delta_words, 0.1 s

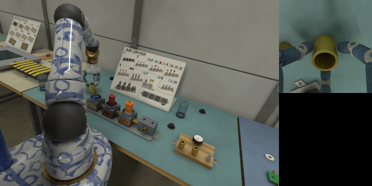R -234 464 866, -1 100 0, 100 1 2, 45, tips 0 -30 147, 26 15 147, -27 16 146. Base. Camera 510, 6 48 87, 99 -13 0

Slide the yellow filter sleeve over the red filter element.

R right 0 close 9t500506500i496497500m504498501 B500500500
